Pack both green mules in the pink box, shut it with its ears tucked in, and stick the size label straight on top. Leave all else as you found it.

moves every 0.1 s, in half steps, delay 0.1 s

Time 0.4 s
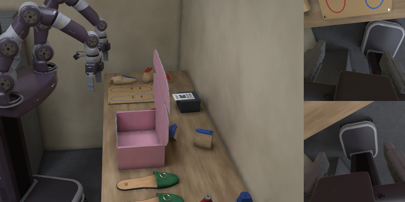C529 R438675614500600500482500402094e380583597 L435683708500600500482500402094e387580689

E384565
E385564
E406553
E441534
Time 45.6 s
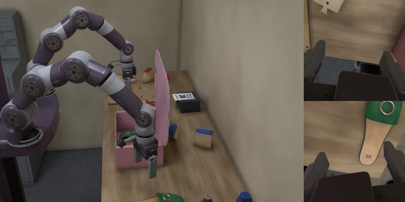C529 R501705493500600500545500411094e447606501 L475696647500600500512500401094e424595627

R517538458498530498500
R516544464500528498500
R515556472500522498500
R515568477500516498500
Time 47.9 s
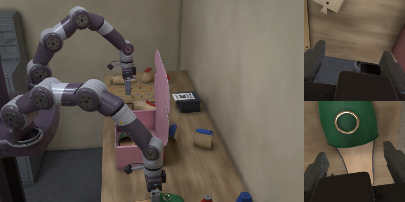C529 R507729481500600500515500401094e456626495 L475696647500600500512500401094e424595627

R500518502502502498500
R500518502
R498518502500502500500
R498514502
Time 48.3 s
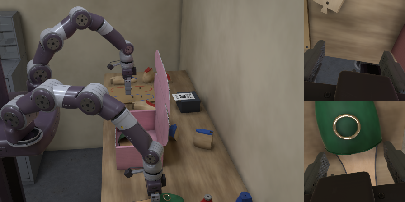C529 R507733482500600500514500401094e457629494 L475695647500600500512500401094e424595627

R500508502
hold
hold
hold
R498498500500502500460
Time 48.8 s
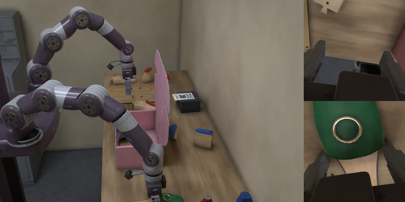C529 R507735482500600500514500401094e458630495 L475696647500600500512500401094e424595627

R498498500500502500460
R498498500500500500460
R498498502500500500490
R498498502500500500490
R498498502500500500490
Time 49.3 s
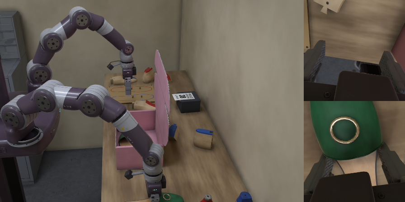C529 R507735482500600500513500401079e458630495 L475696647500600500512500401094e424595627

hold
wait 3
R496486500
R494472499
R494456499
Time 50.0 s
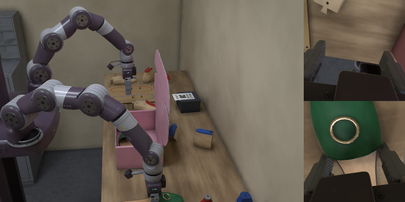C529 R507732482500600500513500401079e457628495 L475696647500600500512500401094e424595627

R492446499502498500500
R492438499
R490434499500496500500
R486434500500494500500
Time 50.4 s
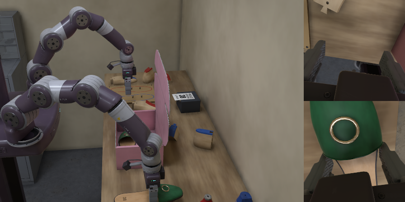C529 R505721482500600501515500401079e453619495 L475696647500600500512500401094e424595627

R482436502500494502500
R477436504500492502500
R475438505500492500500
R475444507500492500500
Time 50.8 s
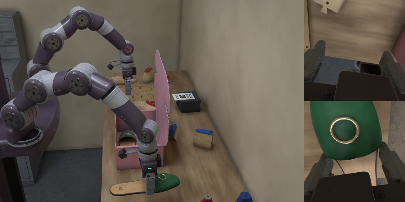C529 R501708482500600500520500402079e448608496 L475696647500600500512500401094e424595627

R475448507500492500500
R477458507500494500500
R481468506500496502500
R490482503
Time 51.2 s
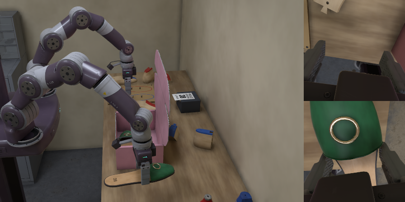C529 R497699484500600500524500403079e442601498 L475695647500600500512500401094e424595627

hold
hold
hold
R498496502500500498500
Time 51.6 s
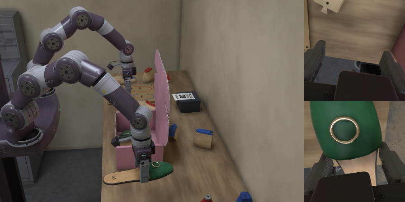C529 R497699484499600500525500403079e442601498 L475696647500600500512500401094e424595627

R495496506500496498500
R492494515500490500500
R489490525500484500500
R488486537500478500500
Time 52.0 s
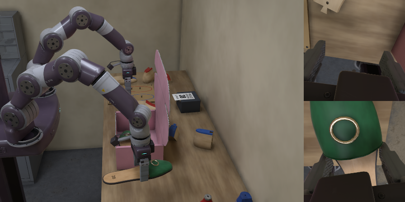C529 R496698487500600500531500405079e441600500 L475696647500600500512500401094e424595627

R487484545500472500500
R486484551500468500500
R488486555502468498500
R487486559502468500500
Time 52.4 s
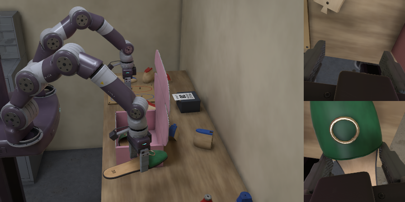C529 R494695495500600500549500413079e439597504 L475696647500600500512500401094e424595627

R487486559500466500500
R487488559500466500500
R487490561502468500500
R489492561502468500500
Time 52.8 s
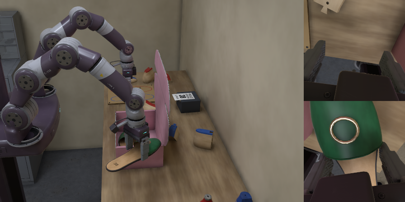C529 R491693510500600500570500429079e436594512 L475696647500600500512500401094e424595627

R491494565500468498500
R490496567500468498500
R492496570500468498500
R494496572500470498500
